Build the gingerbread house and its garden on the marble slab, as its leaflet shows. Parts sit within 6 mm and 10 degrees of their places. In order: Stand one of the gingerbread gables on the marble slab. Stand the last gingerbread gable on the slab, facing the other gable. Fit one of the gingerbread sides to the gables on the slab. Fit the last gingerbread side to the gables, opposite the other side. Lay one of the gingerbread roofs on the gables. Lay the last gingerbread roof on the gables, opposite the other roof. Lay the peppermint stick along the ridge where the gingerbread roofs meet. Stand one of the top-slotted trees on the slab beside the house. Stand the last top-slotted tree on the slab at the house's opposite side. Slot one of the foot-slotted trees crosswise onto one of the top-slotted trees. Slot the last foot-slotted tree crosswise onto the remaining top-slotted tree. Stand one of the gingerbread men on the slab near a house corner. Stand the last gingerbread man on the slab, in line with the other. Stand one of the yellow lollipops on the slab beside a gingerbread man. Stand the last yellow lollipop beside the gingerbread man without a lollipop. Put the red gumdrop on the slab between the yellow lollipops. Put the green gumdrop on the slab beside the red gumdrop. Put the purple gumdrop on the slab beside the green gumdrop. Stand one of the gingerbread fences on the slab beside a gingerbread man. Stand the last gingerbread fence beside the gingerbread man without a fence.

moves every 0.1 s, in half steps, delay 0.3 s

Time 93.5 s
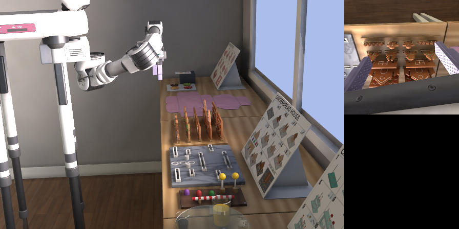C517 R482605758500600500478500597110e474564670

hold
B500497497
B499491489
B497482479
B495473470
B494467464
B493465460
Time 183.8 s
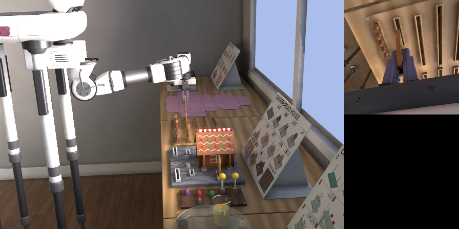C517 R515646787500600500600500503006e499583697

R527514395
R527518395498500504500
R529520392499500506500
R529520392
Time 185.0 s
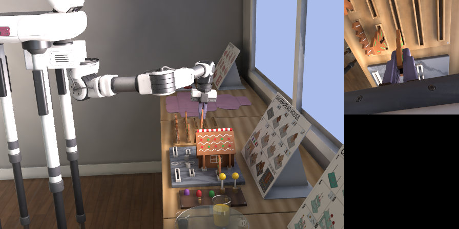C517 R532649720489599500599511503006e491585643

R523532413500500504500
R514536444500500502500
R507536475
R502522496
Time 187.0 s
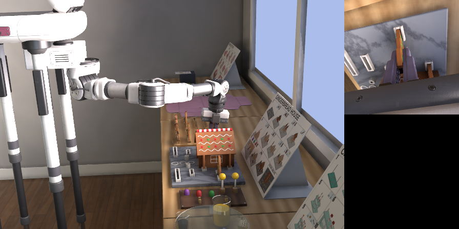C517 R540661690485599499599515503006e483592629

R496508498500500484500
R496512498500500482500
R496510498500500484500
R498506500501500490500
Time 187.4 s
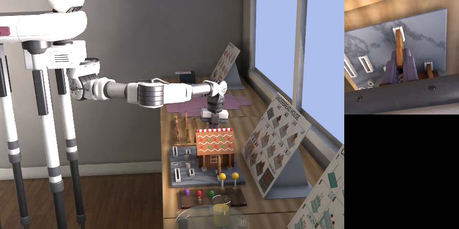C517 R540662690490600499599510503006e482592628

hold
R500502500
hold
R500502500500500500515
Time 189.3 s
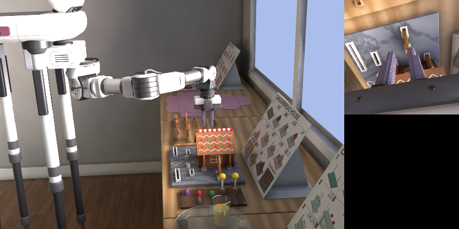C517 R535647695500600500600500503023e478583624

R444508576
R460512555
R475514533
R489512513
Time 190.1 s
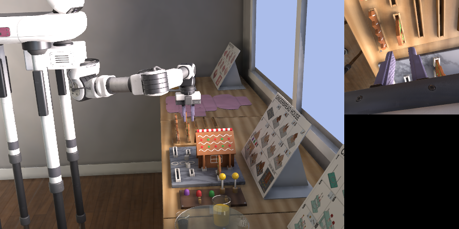C517 R516649719500600499600500503024e486582635

R502518502
R502536502
R502556502
R500568502
R500560500
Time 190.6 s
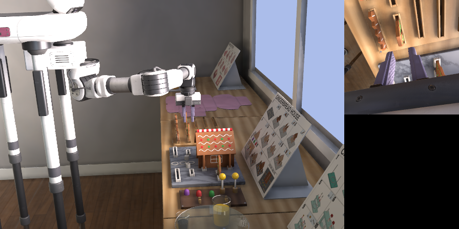C517 R516651719500600500600500503024e486583635

R500540500
R500520500
R500506500
hold
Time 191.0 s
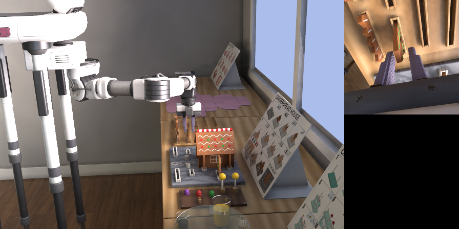C517 R517664720500600500600500503024e487589636

R500500500500500500494
hold
R500502500
hold
R500500500500500500494
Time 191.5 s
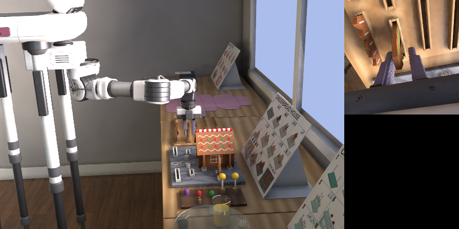C517 R517666720500600500600500503024e487591636

R500500500
R500500500500500500496
hold
R500500500500500500497
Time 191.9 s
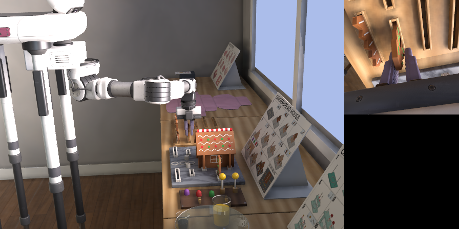C517 R517666720500600500600500503012e487591636

hold
hold
hold
R500480500
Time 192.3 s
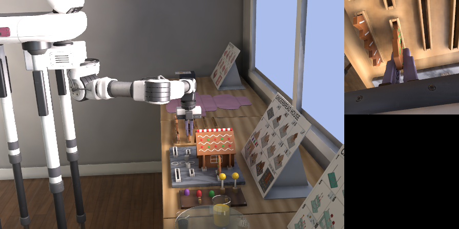C517 R516666720500600500600500503006e487591636

R502454498
R502428486502506500500
R503414472504512500500
R507418451508522499500
R509432431510530499500
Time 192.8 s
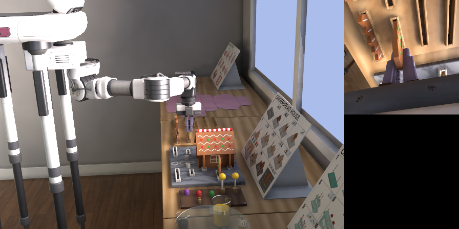C517 R517660719500600500600500503006e487588635

R510450423512534497500
R512464422512536497500e434504433
R512472422512536499500e435510439
R512474422514536499500
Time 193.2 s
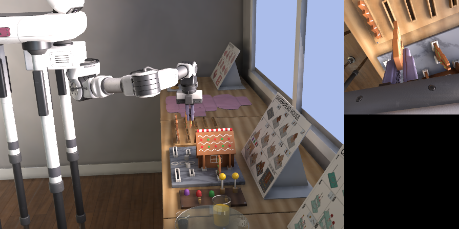C517 R518643707502600506599499484006e478581625

R512472424514536497500
R512474426512536497500
R514474426512536499500
R514474426512536499500
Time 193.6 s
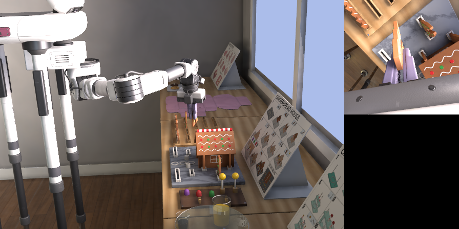C517 R521637691507599515591500458006e464582612

R512472426512536497500
R510474426512536497500
R512474426514536497500
R514472426514536499500
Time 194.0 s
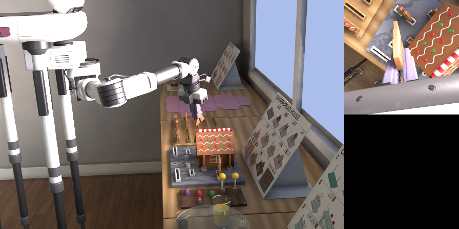C517 R524631675513597521576504435006e450583603

R514472426512536499500
R512472426512536497500
R512472424512536497500
R514472422512536497500
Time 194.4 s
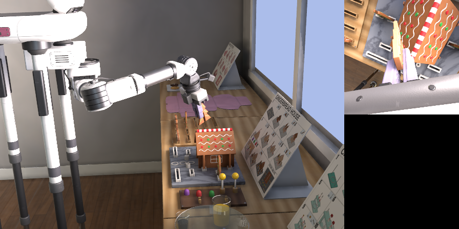C517 R527625659521594526556510418006e438584598

R514472420512536497500
R513474418514536497500
R515486418514536497500
R515508418512534499500
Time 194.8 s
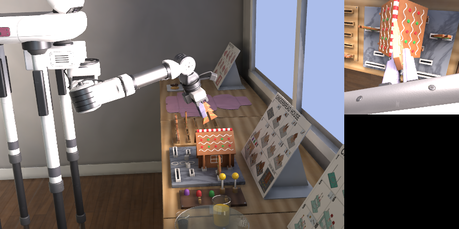C517 R530619642531591527532517407006e429584596

R511550436508526499500
R508586459506518497500
R504602479
R501598492
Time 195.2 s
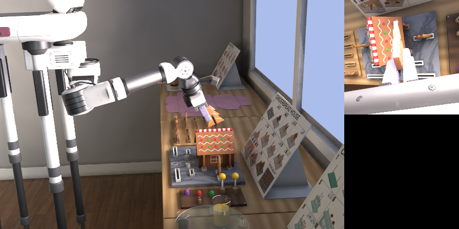C517 R533619625539588527508525404006e423586595

R500576500
R498550502
R498524500
R500508500
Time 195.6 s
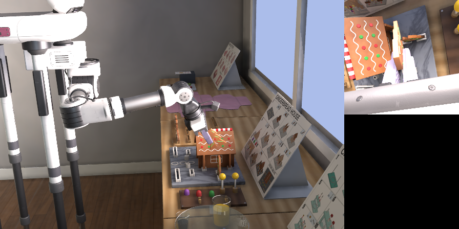C517 R533639621541587526503527404006e420597594

hold
R500500500
hold
hold
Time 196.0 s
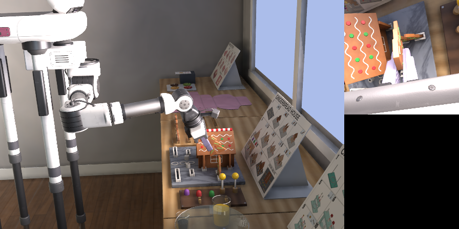C517 R533644621541587526504527404006e419600594

R502510500500502502500
R502518500502502504500
R502516502502500502500
R502510502
R500504498
R500502496498500500500
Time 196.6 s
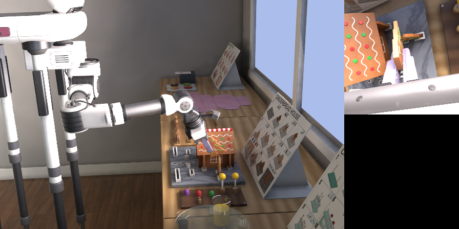C517 R533646621540588526502528404006e420600594

R500502500484500500500
R501504506470500499500
R501508508464500500500
R501510508466500500500
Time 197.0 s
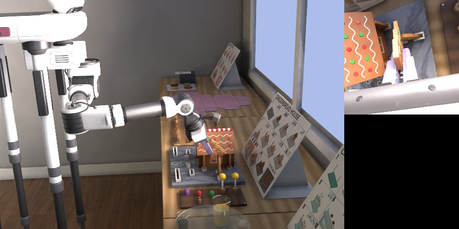C517 R533648621540588526503528404006e420601594

R500506504478500498500
hold
hold
R500500500
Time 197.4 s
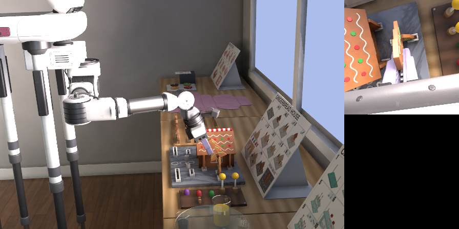C517 R534649622541591505503504400006e423593594

R500504500
R500516500
R500530500
R500534500
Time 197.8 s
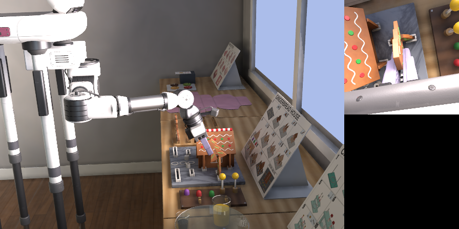C517 R534649622541591502503500400006e423592594

R500530500
R500518500
R500510502
R504504502
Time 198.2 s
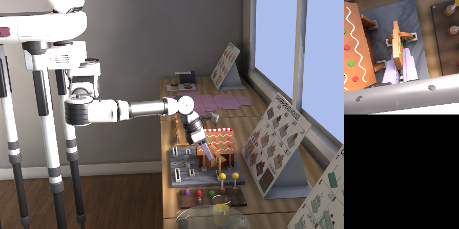C517 R534655622541591502503501400006e423595594

R508502501500500502500
R510498499500500516500
R508494499499500530500
R508494501500500538500
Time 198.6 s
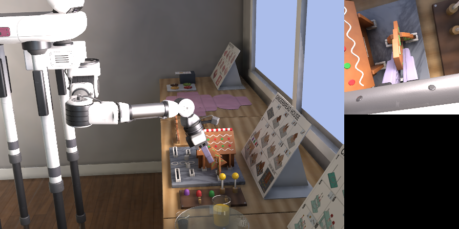C517 R534657622541591502503501400006e424596594

R508496503500500538500
R508500501498500538500
R506502501498500536500
R504502502498500522500
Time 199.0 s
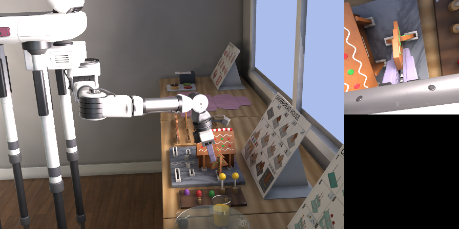C517 R536657622520598502503501400006e435591597

hold
R500500498500500500500
hold
hold
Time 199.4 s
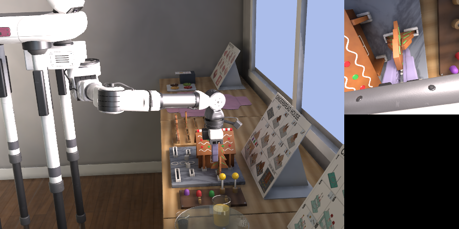C517 R537657623499600500503500400006e449588602

R500518500
R498534500
R500538500
R500532500500500500515
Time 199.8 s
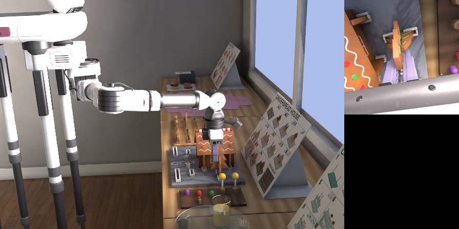C517 R537657622500600500503500400006e449588602

R500520500
R500508500
R500502500
hold
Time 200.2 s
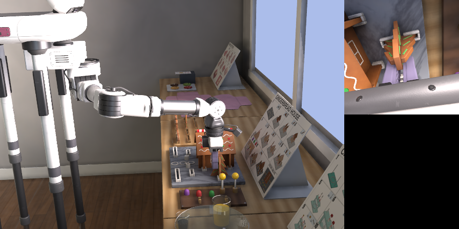C517 R537665622499600501503501400008e450592602

hold
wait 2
R500478500e496498498
R500454502
R500426502
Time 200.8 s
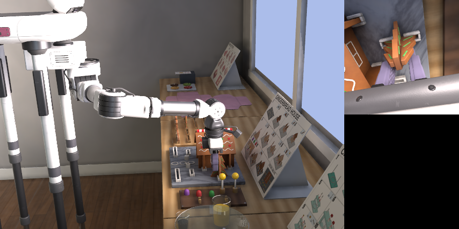C517 R537665622500600501503501400021e450592602

R498406504500498500500
R496398517500494500500
R494402535500490500503
R491422563500482500500
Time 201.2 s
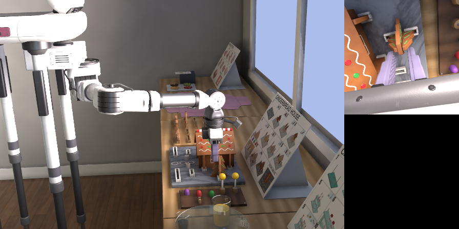C517 R537653623500600500503500400021e449589602

R487448588500474502500
R485476602500470502500
R483494608500468500500
R484502610500466500500
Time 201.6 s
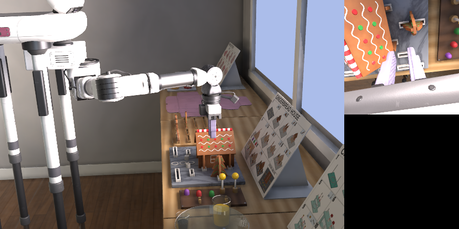C517 R535635633500600500513500401024e449578604

R484506610500464500500
R484506610500464502500
R484506610502464502500
R484506610502464500500
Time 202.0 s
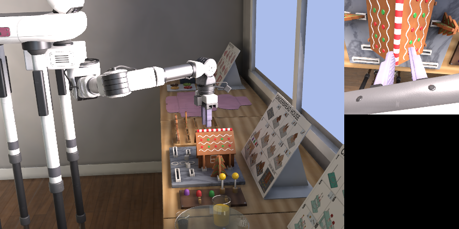C517 R532633656500600500537500407024e454575607

R484506610500464500500
R484506610500464500500
R482506611500462500500
R483506608502462500500
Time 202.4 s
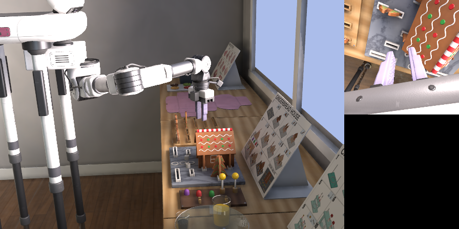C517 R528634680500600500561500421024e464575614

R484504610502464500500e557510560
R484504610500464500500e558512568
R484506610500464500500
R484506610500464500500
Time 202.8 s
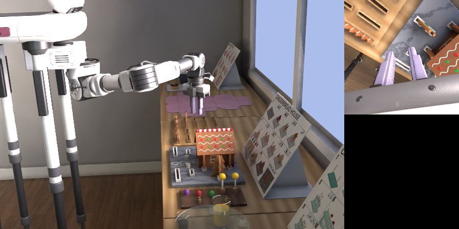C517 R525635704499600500580500441024e476575625

R484504610502464500500
R484504610502466500500
R484506610500466500500
R484506610500466500500
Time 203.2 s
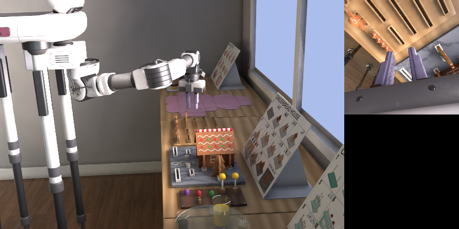C517 R521636728499600499593500464024e488577641

R483510606502468500500
R486530592502474498500
R490550574500478498500
R495552545500486500500
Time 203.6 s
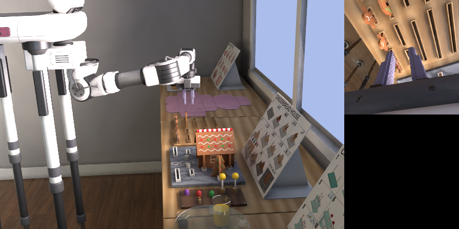C517 R517638751499600499599501489024e497578661

R498544518
R500524502
hold
hold
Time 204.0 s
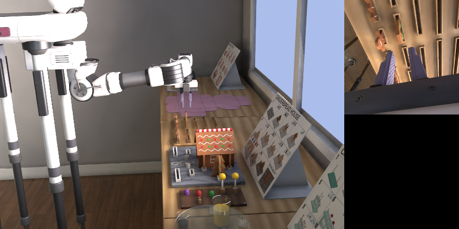C517 R515647765499600499600501503024e500583676

hold
R500518500
R498538498502500498500
R498558498
R500568498
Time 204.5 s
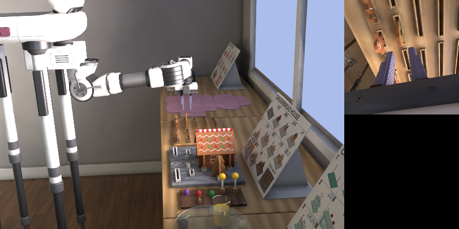C517 R515649765500600499600501503024e500585676

R500560500
R502542500
R500522500
R500506500
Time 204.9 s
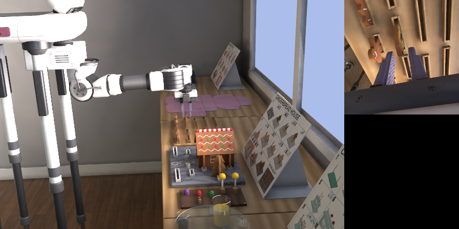C517 R515661764500600500600500503024e501590676

hold
R500498500500500500494
R500500500
R500502500
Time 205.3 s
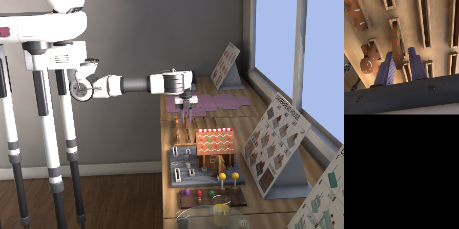C517 R515666764500600500600500503024e501593676

hold
R500500500500500500494
hold
R500500500500500500495
hold
